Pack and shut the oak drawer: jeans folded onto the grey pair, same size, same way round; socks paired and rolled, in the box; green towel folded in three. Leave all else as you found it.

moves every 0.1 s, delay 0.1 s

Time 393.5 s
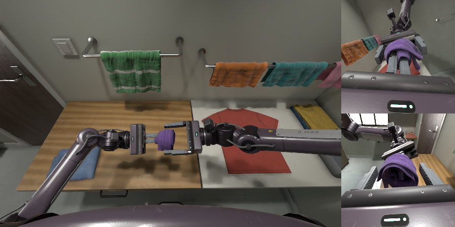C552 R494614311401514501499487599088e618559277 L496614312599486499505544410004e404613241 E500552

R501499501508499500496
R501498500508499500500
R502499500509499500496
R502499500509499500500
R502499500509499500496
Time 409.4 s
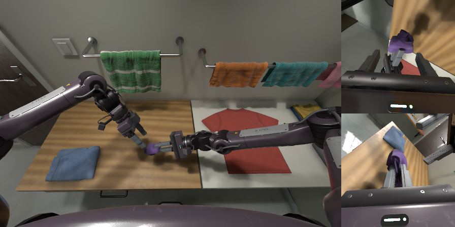C552 R484647316406534501475428565012e600569292 L473633319549581468492540591082e391570285 E500552

Re497497503 L508506500507514506503e516486521
L508506500507514506500e517486519
L507506500507513505500e516487517
L504504499505508503500e511491512
Le505498505
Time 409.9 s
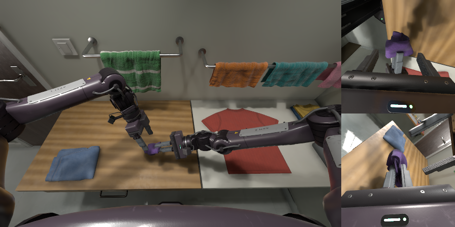C552 R484647316406534501475428565012e599568293 L477637319533589469511529595085e398563293 E500552

hold
L499499499500500500500
L500500499
hold
L501501498
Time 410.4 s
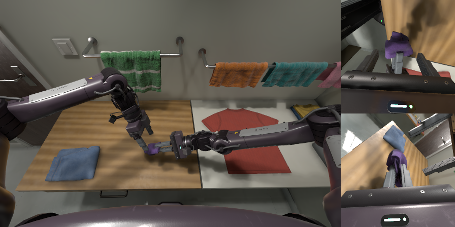C552 R484647316406534501475428565012e599568293 L477637319533589469511529595085e399563294 E500552

L503507496e503498503
L505515493500500500497e504497504
L506517493e505496505
L506515493e506496506
L506513493
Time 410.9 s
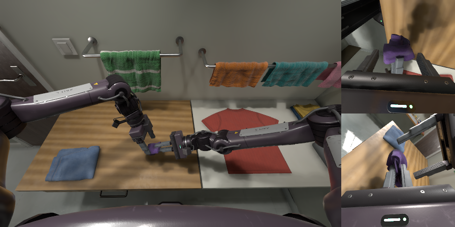C552 R484646316406534501475428565012e599568293 L479644317533589469511529595082e400561295 E500552

L505512494500500500500
L504511495
L503509496500500500493
L502508496
L502506496500500500495
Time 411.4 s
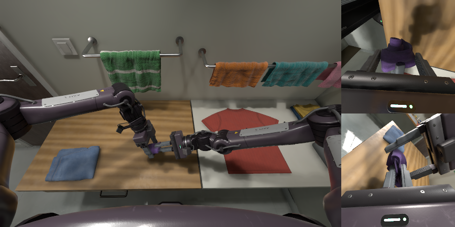C552 R484646316406534501475428565012e599568293 L481650314533589468511530595075e401564295 E500552

L502505497
L502503497
L501502498
hold
hold
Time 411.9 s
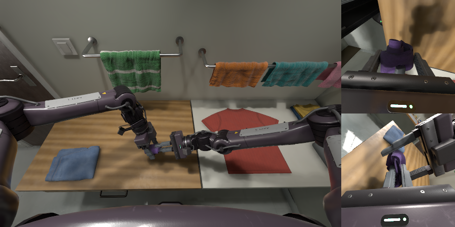C552 R484646316406534501475428565012e599568293 L482651314533589468511530595070e402565296 E500552

L500499498500500500490
L500499498500500500490
L500500499500500500490
L500500499
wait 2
L500499499500500500490
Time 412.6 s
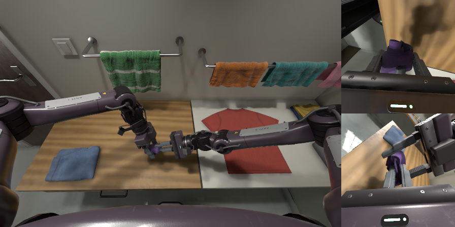C552 R484646316406534501475428565012e599568293 L482652314533589468511530595060e402565296 E500552

L500499499500500500490
L500499499500500500503
hold
L500500499500500500493
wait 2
L501499499500500501490
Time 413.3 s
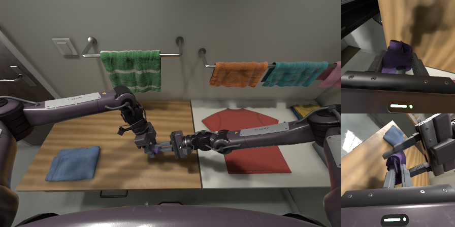C552 R484646316406534501475428565012e599568293 L482652314533589468511530595053e402565296 E500552

L501499499500500500490
hold
L500499498500500500500
hold
R500499499500500500500 L500499499500500500503
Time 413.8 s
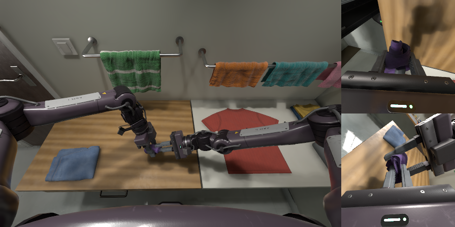C552 R484646316406534501475428565012e599568293 L482651314533589469511529595038e402565296 E500552

hold
hold
hold
hold
hold
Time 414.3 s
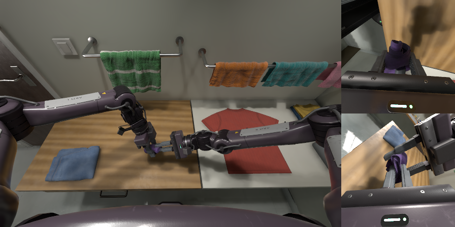C552 R484646316406534501475429565012e600568293 L482651314533589469511529595046e402565296 E500552

R500500498500500500510 L500500499500500500490
R500500498500500500503 L500500499500500500490
L500499499500500500490
L500499499500500500497
R499499499501500500508 L501499499500500500497
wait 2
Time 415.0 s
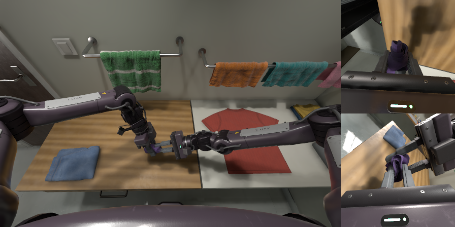C552 R484646316406534501475428565016e600568293 L482652314533589469511529595037e402565296 E500552

hold
R500500499500500500508 L500499498500500500495
hold
hold
R500500499500500500509 L500499499500500500497
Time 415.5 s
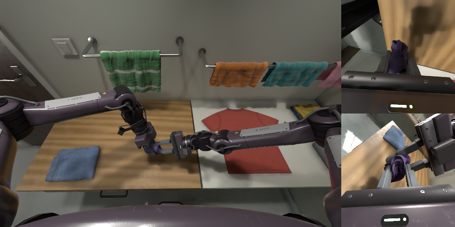C552 R484646316406534501475428565029e600568293 L482651314532589469511529595031e402565296 E500552

hold
R500499499500500500512
hold
R500499499500500500512
hold
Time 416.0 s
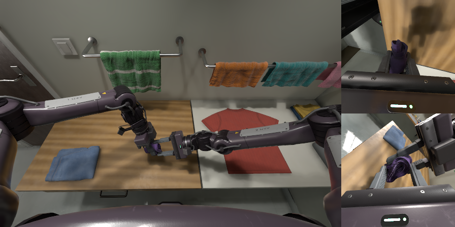C552 R484646316406534501475429565057e600568293 L482651314533589469511529595028e402565296 E500552

R500499499501500500508
hold
hold
R500500499
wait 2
R500499499
